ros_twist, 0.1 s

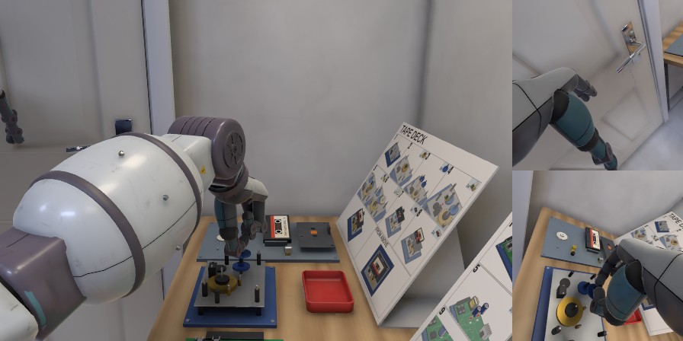R 427 -613 890, 8 -2 -100, 98 -16 8, 0, tips 24 44 133, 28 67 136, 9 56 79. L 411 -63 1055, 0 0 -100, -100 0 0, 119, tips 21 13 152, 30 -130 154, 6 -130 154. Camera -201 -844 1215, 92 30 -26, 31 -95 -1

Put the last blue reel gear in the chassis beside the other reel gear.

right_twist: {linear: {x: -0.070, y: 0.000, z: -0.026}, angular: {x: 0.01, y: 0.02, z: 0.06}}
right_gripper: {position: 0.000}
right_thumb: {thumb_x: 0.000, thumb_y: 0.000, thumb_z: 0.000}
right_index: {index_x: 0.000, index_y: 0.000, index_z: 0.000}
right_middle: {middle_x: 0.000, middle_y: 0.000, middle_z: 0.000}
left_twist: {linear: {x: 0.000, y: 0.000, z: 0.000}, angular: {x: 0.00, y: 0.00, z: 0.00}}
left_gripper: {position: 0.119}
left_thumb: {thumb_x: 0.000, thumb_y: 0.000, thumb_z: 0.000}
left_index: {index_x: 0.000, index_y: 0.000, index_z: 0.000}
left_middle: {middle_x: 0.000, middle_y: 0.000, middle_z: 0.000}
